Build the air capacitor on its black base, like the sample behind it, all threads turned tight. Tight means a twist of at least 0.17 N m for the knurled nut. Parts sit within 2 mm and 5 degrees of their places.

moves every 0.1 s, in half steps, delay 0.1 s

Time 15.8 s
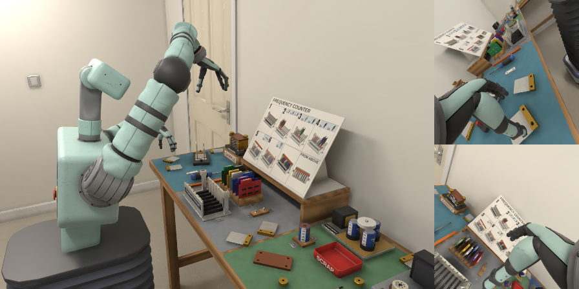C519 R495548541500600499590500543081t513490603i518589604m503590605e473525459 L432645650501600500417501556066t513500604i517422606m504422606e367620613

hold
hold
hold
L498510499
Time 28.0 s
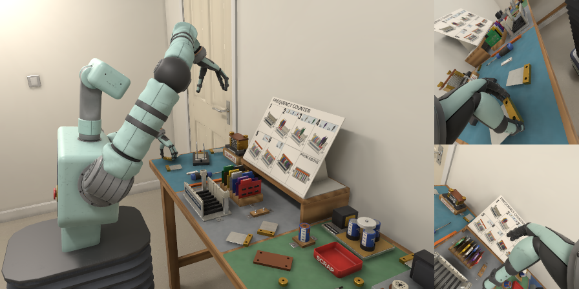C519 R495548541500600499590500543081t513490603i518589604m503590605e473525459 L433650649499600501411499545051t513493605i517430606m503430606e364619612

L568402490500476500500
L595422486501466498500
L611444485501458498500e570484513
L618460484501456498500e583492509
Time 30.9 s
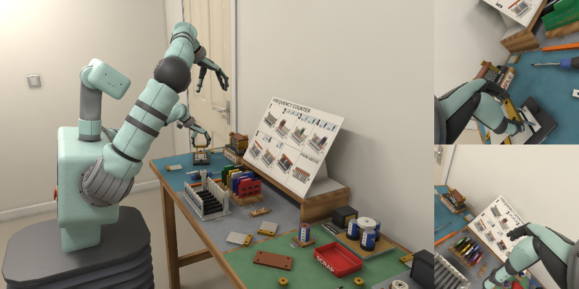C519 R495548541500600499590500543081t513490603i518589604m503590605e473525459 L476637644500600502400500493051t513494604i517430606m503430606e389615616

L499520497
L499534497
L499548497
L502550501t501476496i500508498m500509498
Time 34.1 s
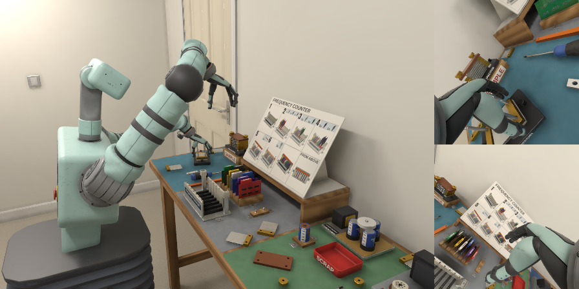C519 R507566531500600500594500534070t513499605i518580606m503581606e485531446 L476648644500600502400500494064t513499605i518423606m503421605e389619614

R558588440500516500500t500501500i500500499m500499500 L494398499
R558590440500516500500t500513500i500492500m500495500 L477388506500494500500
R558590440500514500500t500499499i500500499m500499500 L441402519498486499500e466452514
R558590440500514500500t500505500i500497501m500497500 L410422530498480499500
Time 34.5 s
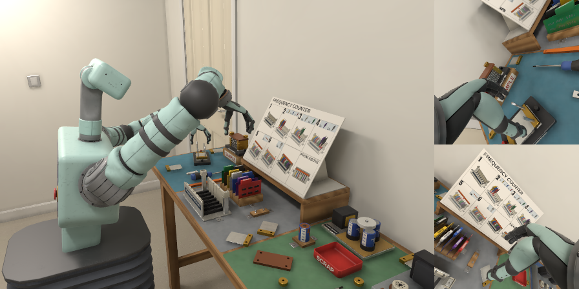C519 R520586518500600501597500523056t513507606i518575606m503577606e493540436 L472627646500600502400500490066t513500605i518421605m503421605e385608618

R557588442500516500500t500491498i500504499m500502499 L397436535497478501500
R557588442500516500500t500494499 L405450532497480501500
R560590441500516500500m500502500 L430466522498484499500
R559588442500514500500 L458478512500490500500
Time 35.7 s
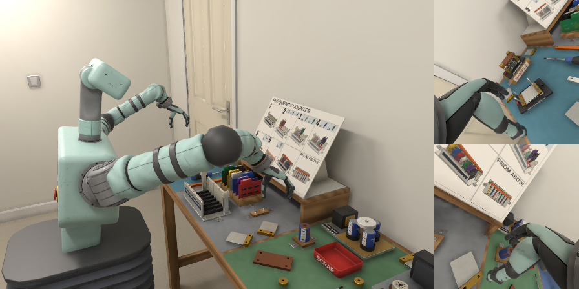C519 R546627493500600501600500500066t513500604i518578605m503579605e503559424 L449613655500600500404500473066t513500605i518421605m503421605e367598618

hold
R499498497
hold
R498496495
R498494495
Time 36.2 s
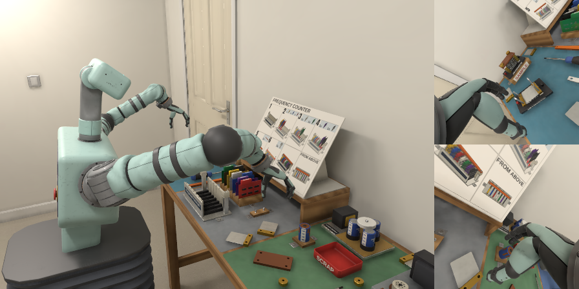C519 R546627493500600501600500499066t513500604i518578605m503579605e503559423 L449613655500600500404500473066t513500605i518421605m503421605e367598618

hold
hold
hold
B501498500
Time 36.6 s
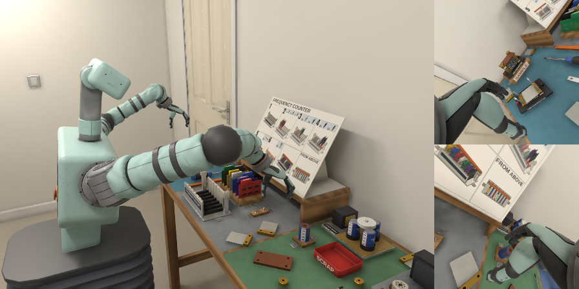C519 R546627493500600501600500499066t513500604i518578605m503579605e503559423 L449613655500600500404500473066t513500605i518421605m503421605e367598618

B503491500
B507481500
B511471500
B515461500
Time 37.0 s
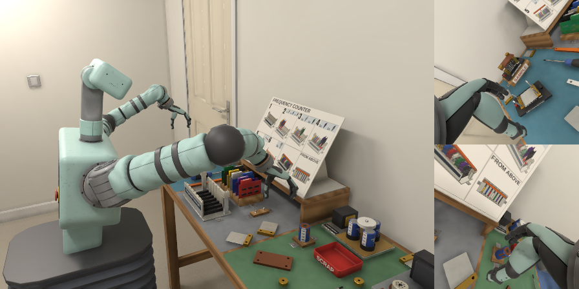C519 R551626488500600500600500499066t513500604i518578605m503579605e509559417 L454614650501600500404501473066t513500605i518421605m503421605e373598612

B518453500
B520446500
B521442500
B522440500
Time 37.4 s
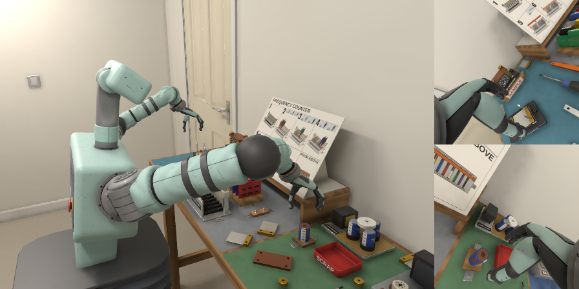C519 R570627470500600501600500499066t513500604i518578605m503579605e526559400 L472613632500600500404500473066t513500605i518421605m503421605e391598595

B523440499
B523440499
B521443500
B519448500
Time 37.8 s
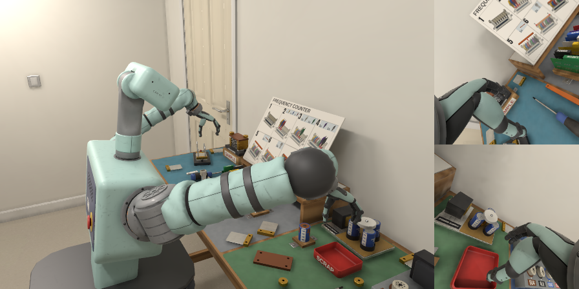C519 R590627450499600501600501499066t513500604i518578605m503579605e546559381 L493613612500600500404500473066t513500605i518421605m503421605e411598575

B517455500
B514463500
B510473500
B506483500
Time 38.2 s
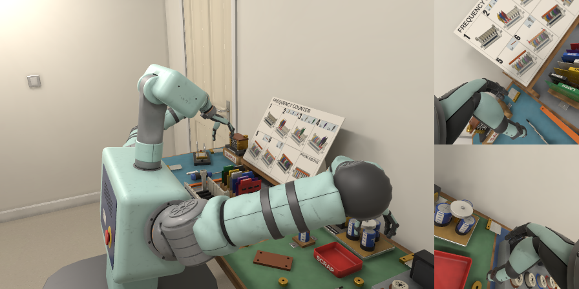C519 R603627437499600501600501499066t513500604i518578605m503579605e559559368 L506613599500600501404500473066t513500605i518421605m503421605e423598563

L493500505498500499500 B503493500
hold
hold
hold
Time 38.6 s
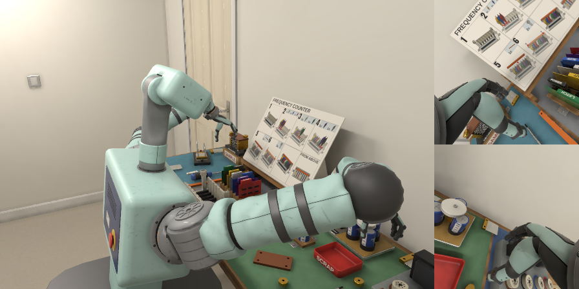C519 R604627437500600501600500499066t513500604i518578605m503579605e560559367 L506613599500600500404500473066t513500605i518421605m503421605e425598562

hold
hold
hold
hold
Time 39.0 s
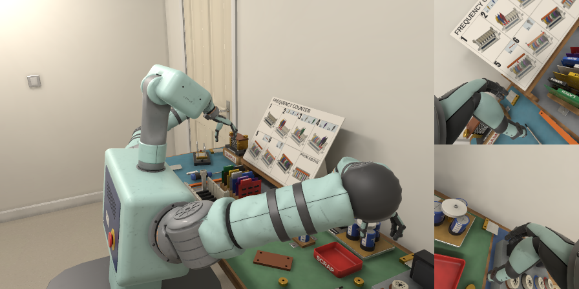C519 R604627436500600501600500499066t513500604i518578605m503579605e560559367 L507613599500600500404500473066t513500605i518421605m503421605e425598562

hold
hold
R517504506500494500500
R539512516500486500500
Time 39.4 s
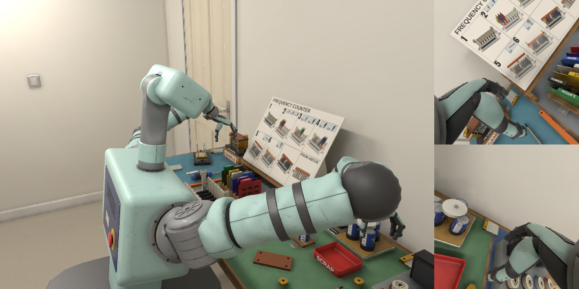C519 R605627437500600501600500501066t513500604i518578605m503579605e561560368 L506613599500600500404500473066t513500605i518421605m503421605e425598562

R561520529500476500500
R581528539501470498500
R592532545501466498500
R592532545501464498500
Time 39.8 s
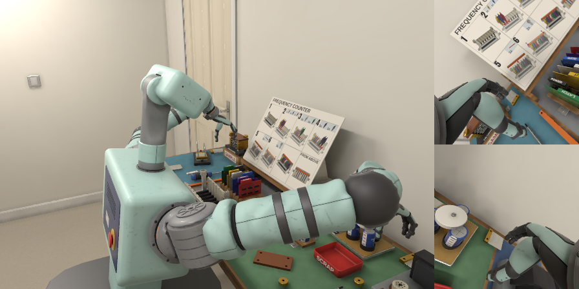C519 R622633446499600500598501522066t513500604i518578605m503579605e565569377 L507613599500600500404500473066t513500605i518421605m503421605e425598562

R585540541501468498500
R573548533502472496500
R544546520502482496500
R515538506
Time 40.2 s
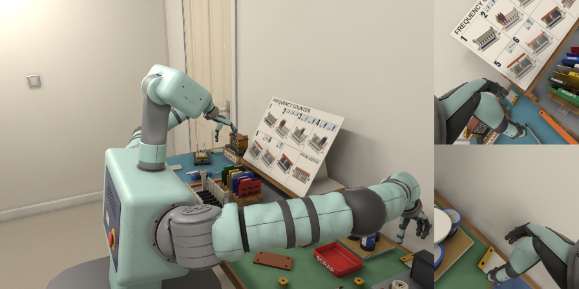C519 R637643453499600500591501541066t513500604i518578605m503579605e567583390 L507613599500600500404500473066t513500605i518421605m503421605e425598562

R502520496
hold
R497500496
hold
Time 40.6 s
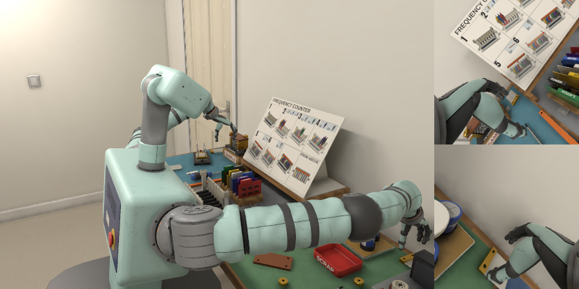C519 R638646453500600500591500541066t513500604i518578605m503579605e567585390 L507613599500600500404500473066t513500605i518421605m503421605e425598562

hold
hold
R497510496
R497524496
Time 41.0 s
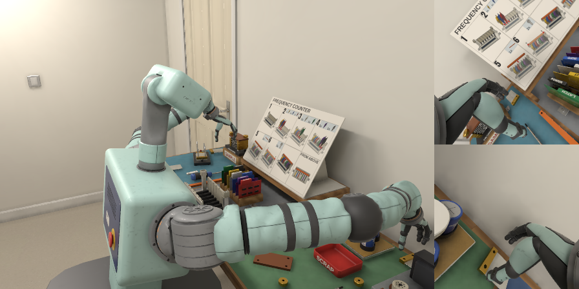C519 R638648453500600500591500541066t513500604i518578605m503579605e567586390 L507613599500600500404500473066t513500605i518421605m503421605e425598562

R498534499
R498536499
R498534499
R498526499
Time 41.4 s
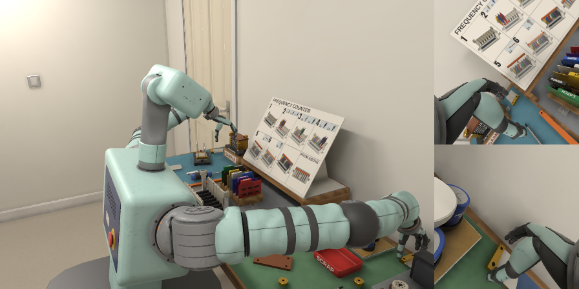C519 R638656454500600500591500541066t513500604i518578605m503579605e567591392 L507613599500600500404500473066t513500605i518421605m503421605e425598562

R496514498
R497500496
hold
hold
hold
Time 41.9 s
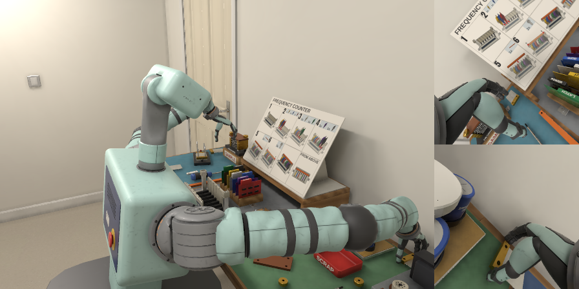C519 R638658454500600500591500541066t513500604i518578605m503579605e567592393 L507613599500600500404500473066t513500605i518421605m503421605e425598562

hold
hold
R495496497
hold
R497496496
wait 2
Rt500505500i500494500m500495500
hold
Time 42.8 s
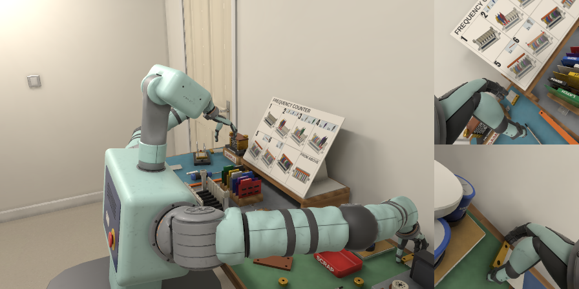C519 R638658454500600500591500541066t513500604i518578605m503579605e567592392 L507613599500600500404500473066t513500605i518421605m503421605e425598562

Rt500505500i500494500m500495500
Rt500505500i500495500m500495500
Rt500505500i500494500m500495500
Rt500499500i500499500m500495500
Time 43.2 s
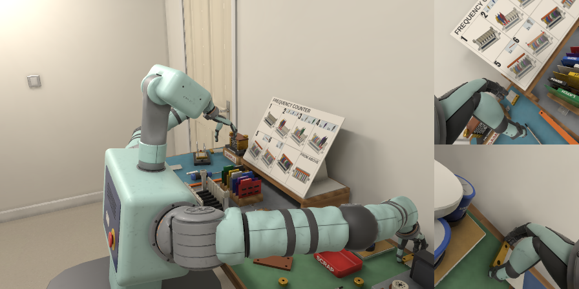C519 R638658454500600500591500541054t513505604i518571605m504573605e567592392 L507613599500600500404500473066t513500605i518421605m503421605e425598562

Rt500501500m500500499
Rt500508500i500495500m500499499
Rt501517499i500491499m500497499
Rt501522498i500487499m500494500
hold
Ri499486498m500492499
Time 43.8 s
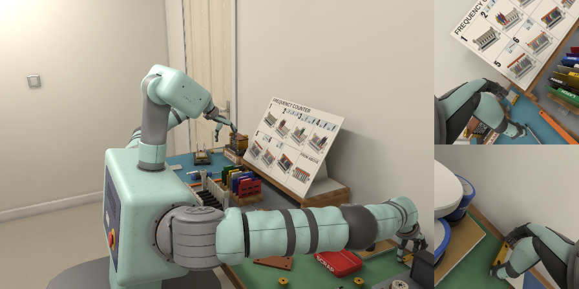C519 R638658454500600500591500541051t513507605i518570605m504571605e567592392 L507613599500600500404500473066t513500605i518421605m503421605e425598562

hold
hold
R497470496
R497440496
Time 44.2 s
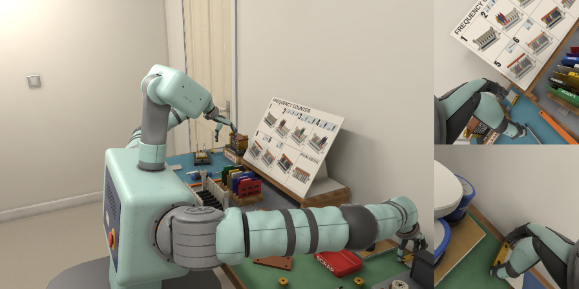C519 R638657454500600500591500541051t512507605i517570605m503570605e567590392 L507613599500600500404500473066t513500605i518421605m503421605e425598562

R492408498
R484384501500502500500
R460382509500508500500
R435394518500514500500
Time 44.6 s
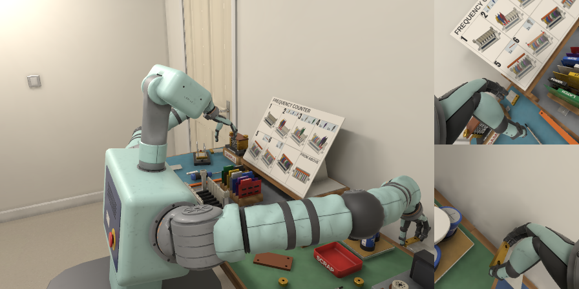C519 R635637454500600500592500540051t512507605i517570605m503570605e566576388 L507613599500600500404500473066t513500605i518421605m503421605e425598562

R409420528500520500500
R391446534499524502500
R381468535499526502500
R377480538499526502500
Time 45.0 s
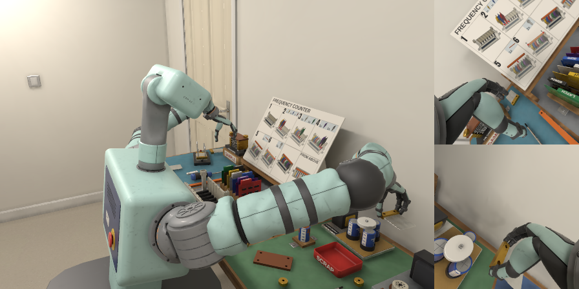C519 R615622461501600500597499525051t512507605i517570605m503570605e562561388 L507613599500600500404500473066t513500605i518421605m503421605e425598562

R377484538501528503500
R374482539501528503500
R374482539499526502500
R375484537499526502500
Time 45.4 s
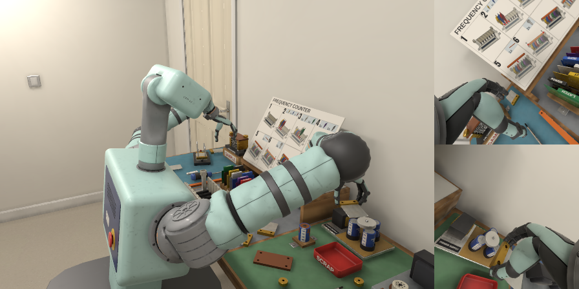C519 R588619470500600500600500505051t512507605i517570605m503570605e556551398 L507613599500600500404500473066t513500605i518421605m503421605e425598562

R377486538499526502500
R388490535499526502500
R423508523499518502500
R459526510499508502500
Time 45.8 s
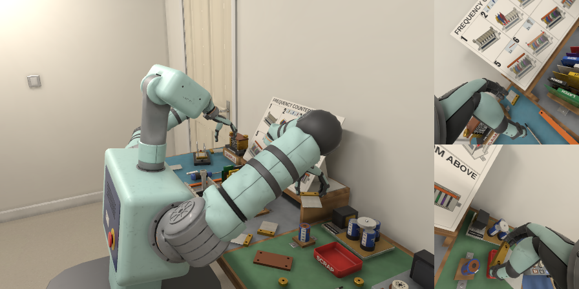C519 R564617478500600500599500486051t513507605i517570605m503570605e549547412 L507613599500600500404500473066t513500605i518421605m503421605e425598562

R484522501
hold
hold
hold
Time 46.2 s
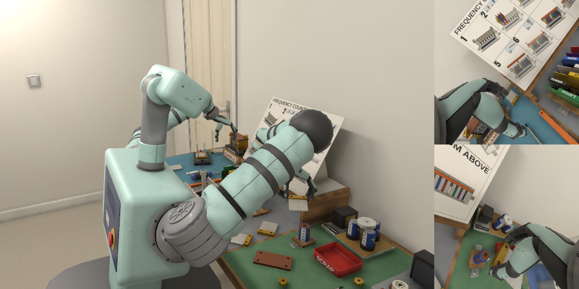C519 R561621479499600499599501484051t513507605i517570605m503570605e549549414 L507613599500600500404500473066t513500605i518421605m503421605e425598562

hold
B499503500
B499508500
B498514500
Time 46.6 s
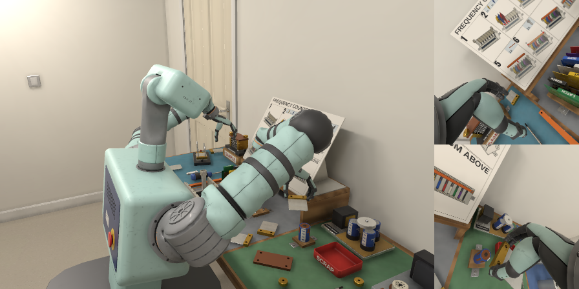C519 R561621479499600500599501484051t513507605i517570605m503570605e548549415 L506613599500600500404500473066t513500605i518421605m503421605e424598563

B496520500
B495526500
B495531499
B494537499
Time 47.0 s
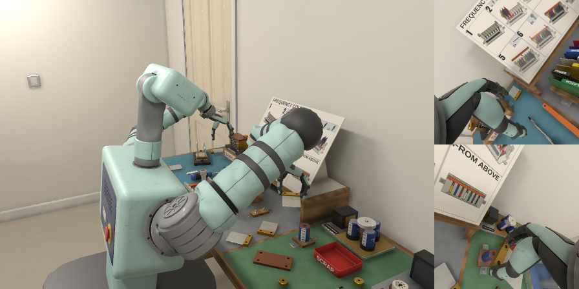C519 R555621488499600500599501484051t513507605i517570605m503570605e541549424 L501613607500600500404500473066t513500605i518421605m503421605e418598572

B492542500
B492546500
B491550500
B490554500
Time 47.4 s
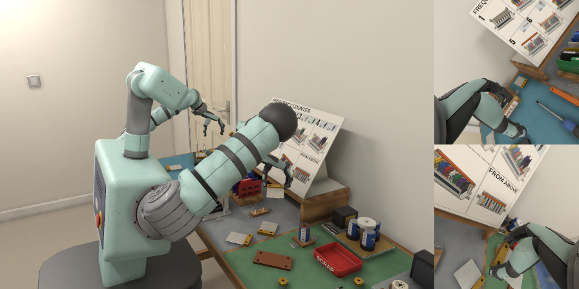C519 R544621503499600500599501484051t513507605i517570605m503570605e529549441 L490613623500600500404500473066t513500605i518421605m503421605e406598589

B490557499
B489561499
B489564500
B488566500
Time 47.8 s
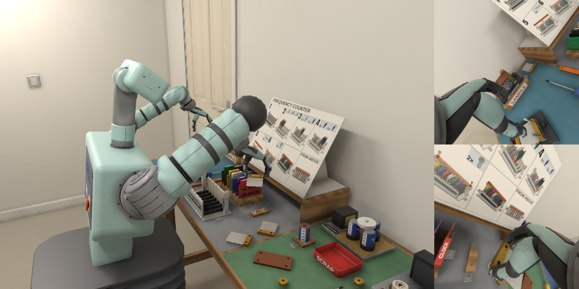C519 R529621525499600500599501484051t513507605i517570605m503570605e514549463 L475613644500600500404500473066t513500605i518421605m503421605e391598611

B488568500
B487570499
B487570499
B488570499
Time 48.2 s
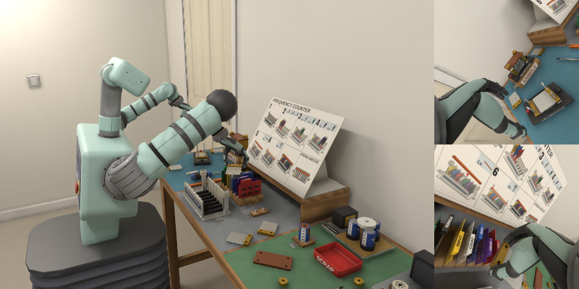C519 R511621550499600499599501483051t513507605i517570605m503570605e496549488 L457613670500600500404500473066t513500605i518421605m503421605e373598636

B488571500
B487571500
B488569499
B488567499
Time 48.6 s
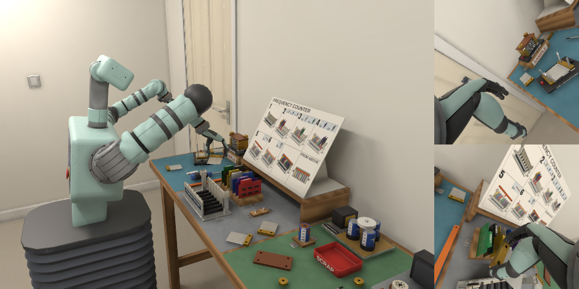C519 R493621576499600499599501483051t513507605i517570605m503570605e478549514 L439613696500600500404500473066t513500605i518421605m503421605e355598662

B488565500
B489563500
B490560500
B490557499
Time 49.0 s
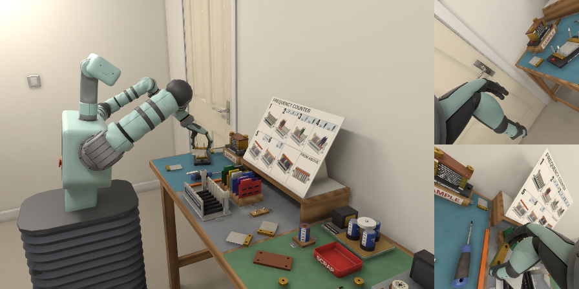C519 R476621599499600499599501483051t513507605i517570605m503570605e462549537 L423613719500600500404500473066t513500605i518421605m503421605e339598686

B490553499
B491549500
B492544500
B493539500
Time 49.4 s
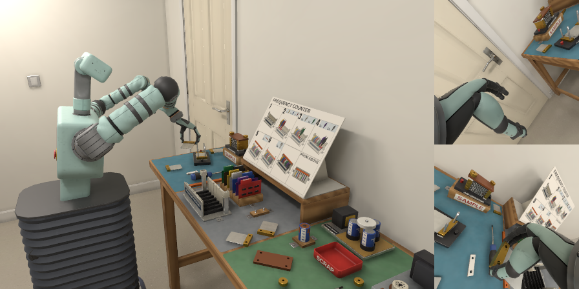C519 R463621619499600499599501483051t513507605i517570605m503570605e449549555 L410613739500600500404500474066t513500605i518421605m503421605e327598704

B494534500
B495529500
B496524499
B497518499
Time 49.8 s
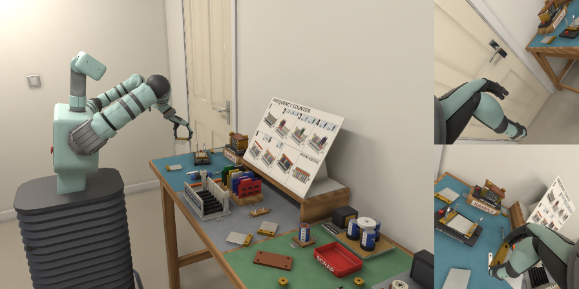C519 R455621630499600499599501483051t513507605i517570605m503570605e441549566 L402613751500600500404500474066t513500605i518421605m503421605e319598715

B498512500
B499507500
hold
hold
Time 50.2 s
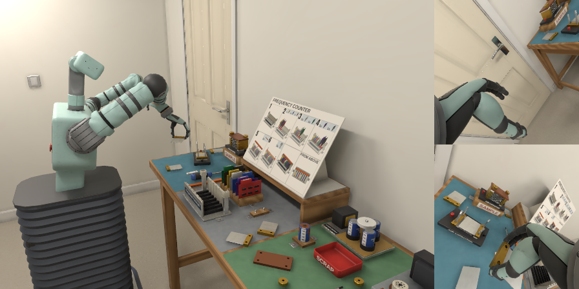C519 R452621634499600499599501483051t513507605i517570605m503570605e439549569 L399613754500600500404500474066t513500605i518421605m503421605e317598718

hold
hold
hold
R508498515500496500500
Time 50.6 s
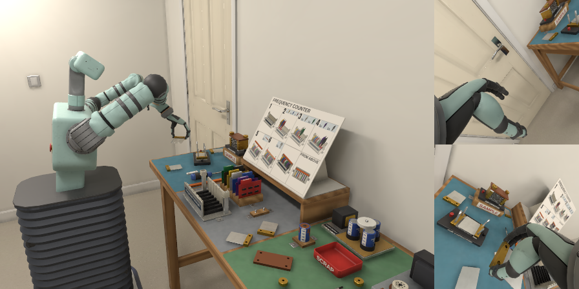C519 R452621634499600499599501483051t513507605i517570605m503570605e439549569 L399613754500600500404500474066t513500605i518421605m503421605e317598718

R522502533500492500500
R536508554500486500500
R547510572501480498500
R552510584503478499500
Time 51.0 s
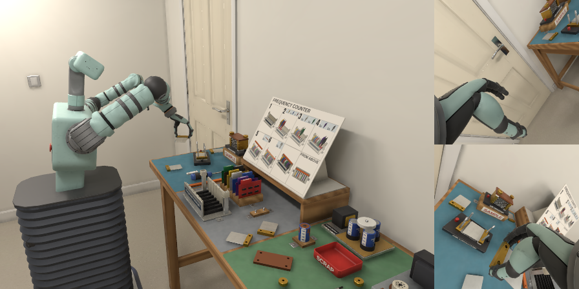C519 R458622644499600499600501491051t513507605i517570605m503570605e438555576 L399613754500600500404500474066t513500605i518421605m503421605e317598718

R553512587503478499500
R548524578503480499500
R539534564503482499500
R524536537501488498500
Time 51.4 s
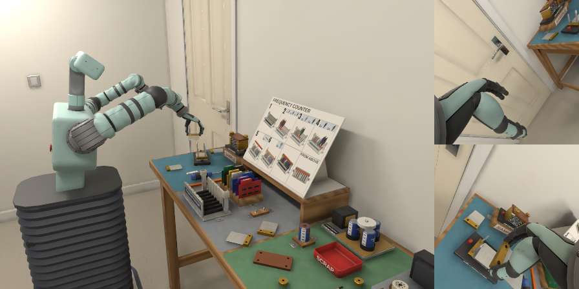C519 R469627662498600499600502506051t513507605i517570605m503570605e435568589 L399613754500600500404500474066t513500605i518421605m503421605e317598718

R510532512
R502518501
hold
R497496496503500499500
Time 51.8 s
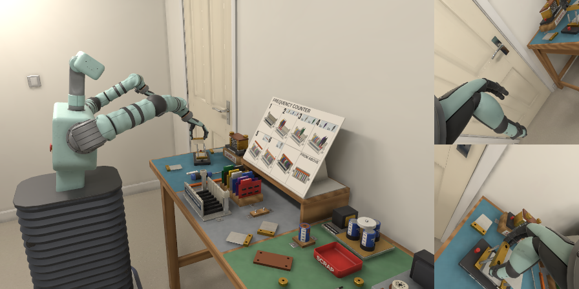C519 R472634666499600499600501510051t513507605i517570605m503570605e434573591 L399613754500600500404500474066t513500605i518421605m503421605e317598718

hold
hold
R511498501496498498500
R519496503495496497500
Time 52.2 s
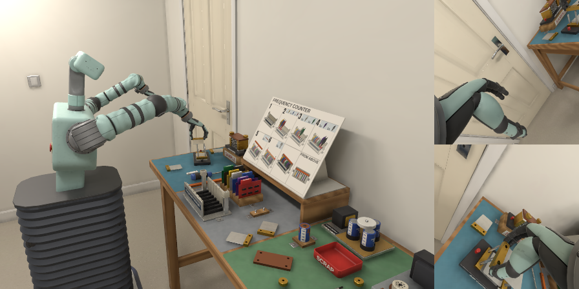C519 R472633666500600499600501510051t513507605i517570605m503570605e433574592 L399613754500600500404500474066t513500605i518421605m503421605e317598718

R513496500
hold
R498496495500500500500
R497494496
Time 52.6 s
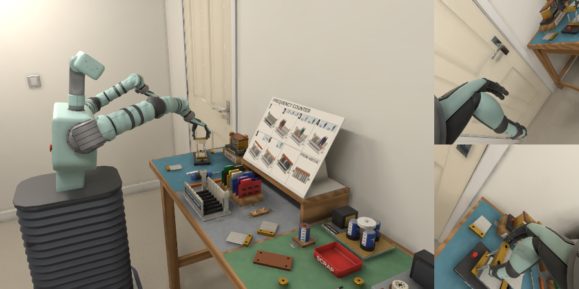C519 R475634666500600497599500511051t513507605i517570605m503570605e433575593 L399613754500600500404500474066t513500605i518421605m503421605e317598718

hold
hold
R498498495498500499500
R498498495497500501500t500521497i501487499m500494499
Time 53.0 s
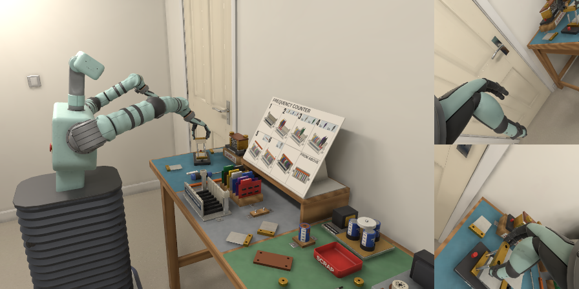C519 R475633667500600496599500511051t513507605i517570605m503570605e432575593 L399613754500600500404500474066t513500605i518421605m503421605e317598718

R497502496
R497504496
R498506495
R498506495
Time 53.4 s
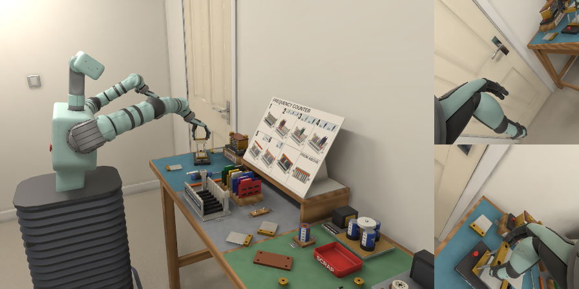C519 R475635667500600495599501511051t511507604i519570605m503571605e432577594 L399613754500600500404500474066t513500605i518421605m503421605e317598718

hold
hold
Rt502520498i499486499
hold
